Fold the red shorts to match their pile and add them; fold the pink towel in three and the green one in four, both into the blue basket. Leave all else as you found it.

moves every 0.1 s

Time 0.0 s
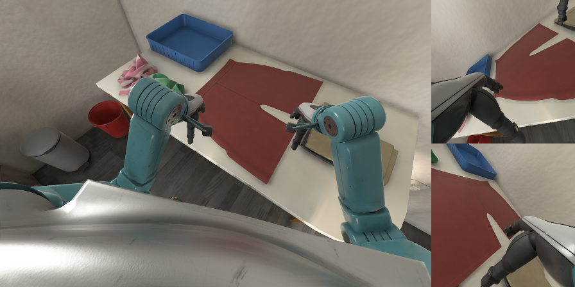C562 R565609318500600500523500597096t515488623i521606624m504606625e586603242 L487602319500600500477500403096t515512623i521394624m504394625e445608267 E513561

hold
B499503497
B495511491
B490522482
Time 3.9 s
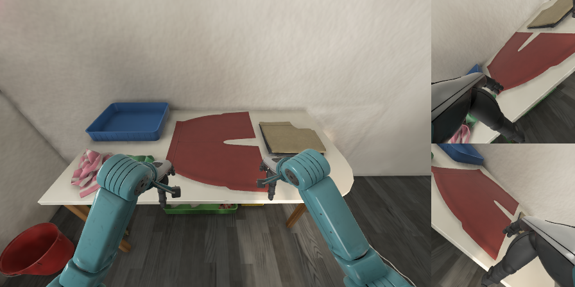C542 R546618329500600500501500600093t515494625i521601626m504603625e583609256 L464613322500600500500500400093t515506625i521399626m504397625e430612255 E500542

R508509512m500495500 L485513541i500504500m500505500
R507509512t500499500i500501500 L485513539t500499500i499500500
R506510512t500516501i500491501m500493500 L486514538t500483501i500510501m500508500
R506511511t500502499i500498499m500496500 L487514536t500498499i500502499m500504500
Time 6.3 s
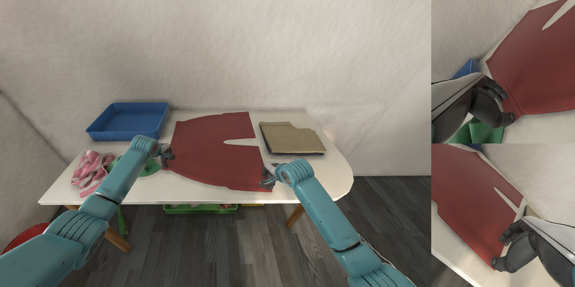C542 R555643345500600500500500600040t515520624i521574625m504574625e584609256 L447643373500600500500500400038t515479624i521426625m504425625e428597279 E500542

R499507499i500501500 L500507501
R499511499 L500511501
R499511499 L499510501
R499508499 L499508501
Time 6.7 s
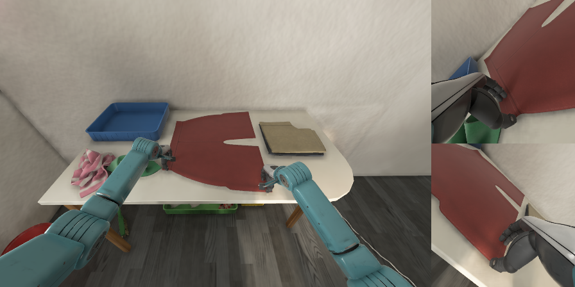C542 R555647345500600500500500600043t515518624i521575625m504576626e584610255 L447646373500600500501500400042t515481625i521425625m504424625e428597279 E500542

R500506499 L500507500
R500505500 L501505500
R500504500 L500504500
R500504500 L500504500
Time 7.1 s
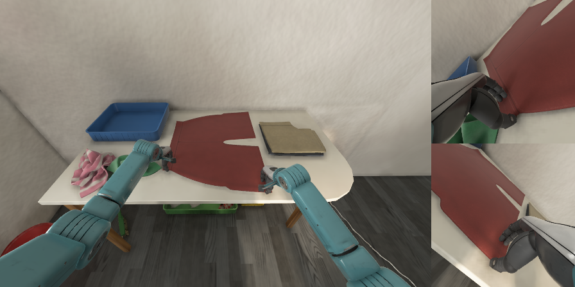C542 R555648345500600500500500600042t515518624i521575625m504575625e584610254 L447648374500600501501501400042t515481625i521425625m504425625e429597279 E500542

hold
hold
Rt500502500i500499500m500498500 Lt500498500i501502501m500502501
Rt500507499i500497500 Lt500494499i500502500m500501500
Rt501514498i500492499m500496499 Lt501488498i500506499m500502500
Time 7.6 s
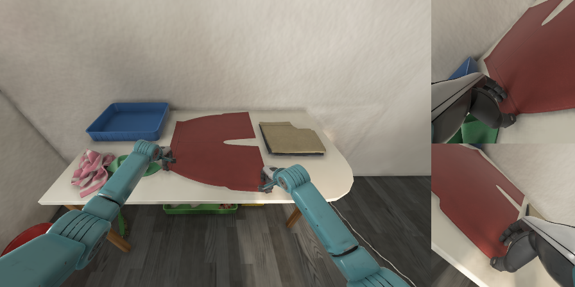C542 R555648345500600501500499600037t515522624i521573625m504574625e584610254 L447648374500600501501501400037t515478624i521427625m504426625e429597279 E500542

R500503499t501517497i500490498m500495499 Lt501487497i500507498m500503499
Rt501514497i500489498m500494499 Lt501489498i500507499m500503499
R500502499t501509498i500492499m500495500 Lt501488497i500510498m500505499
Rt500503500m500495500 L500502499t501488497i500510498m500505499
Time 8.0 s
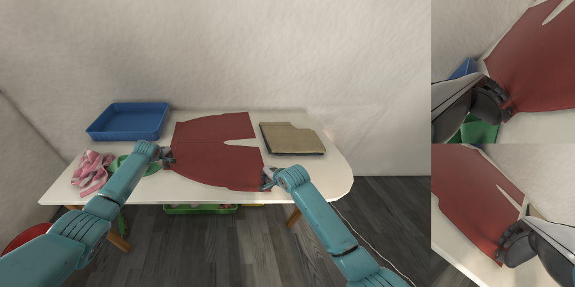C542 R555648345500600500500500600013t517538621i521563624m504568624e583610254 L447648374500600501500501400016t516464621i521434624m504431624e429597279 E500542

R500501499t500500501 Lt501486496i500512497m500506499
Rt499497501i500500501 L499501499t500493499i500507499m500504500
Rt499496501 Lt499501501i500502500
Ri500501501m500498501 Lt499505502i500500501m500501501
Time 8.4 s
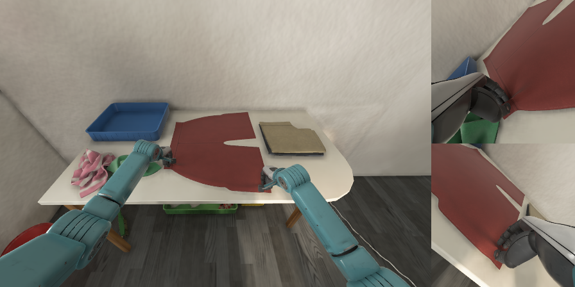C542 R555648345500600500500500600014t516535622i521562624m504566624e583610254 L447648374500600500500500400006t517458620i521439623m505435623e429597279 E500542

Rt499497501 Lt499505502
Rt499496501i500502500m500499500 Lt499506502i500499501m500500501
Rt499495502i500502501m500499501 Lt499510503i500497501m500500501
Ri500502501 Lt499510502i500497501
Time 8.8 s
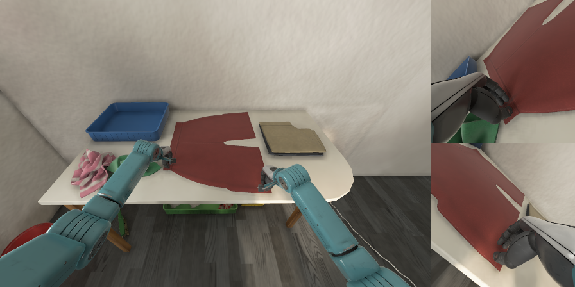C542 R555648345500600500500500600018t515531624i521563625m504565625e583610254 L447648374500600500500500400015t516466623i521438624m505435625e429597279 E500542

Rt500499501i500501501m500498500 Lt499505502i500498501m500501501
Rt500504499i500498499 Lt500498500m499500500
Rt501514496i500492497m500495498 Lt501489497i500504499m500502499
Rt502519493i499488496m500493497 Lt502481494i499510497m500505498
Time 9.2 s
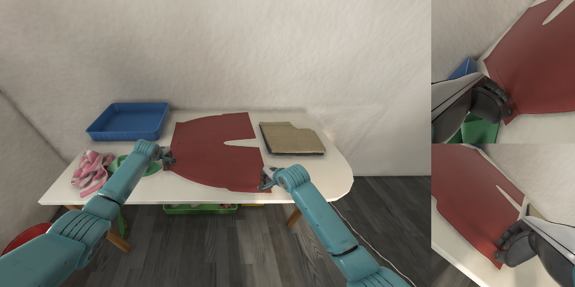C542 R555648345500600500500500600008t516538622i521558623m504563624e583610254 L447648374500600500500500400010t516463623i521439624m504436624e429597279 E500542

Rt502518494i499489497m500493498 Lt502480493i499512496m500506498
Rt502517493i499489496m500494498 Lt502480491i499514494m500508497
Rt503520490i500486494m500493497 Lt502478489i500516493m500508497
Rt503523488i500483493m500492497 Lt503476488i500518493m500509497
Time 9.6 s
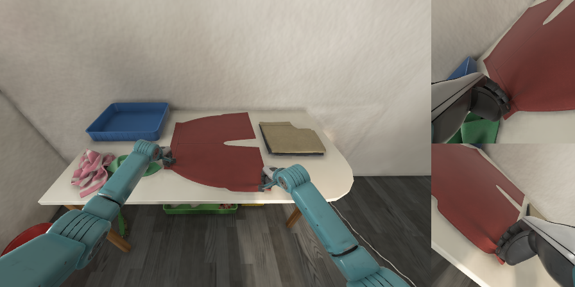C542 R555648345500600500500500600000t516543621i522557623m504558623e583610254 L447648374500600500500500400001t517457621i522441624m504441623e429597279 E500542

Rt503525487i499481492m500491497 Lt503475487i499519492
Rt503527485i497480491 Lt503473485i497521491m501509496
Rt503528485i497479491m501490496 Lt503472484i497522490m501510496
Rt503529484i496479490
